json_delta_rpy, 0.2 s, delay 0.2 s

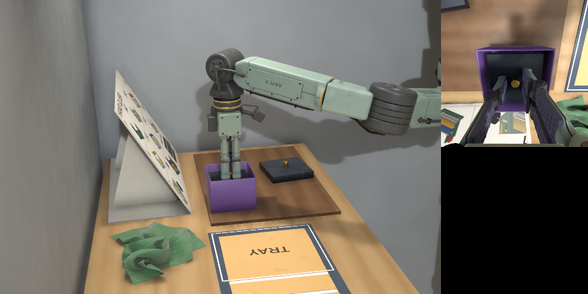R 804 90 94, 0 0 -100, -9 100 0, 25. Base. Camera 835 1383 620, -1 -94 -34, -100 2 -4

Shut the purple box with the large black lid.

{"arm": {"position": {"x": -28.6, "y": -30.8, "z": 5.3}, "rotation": {"roll": 0.0, "pitch": -0.1, "yaw": 1.6}}}
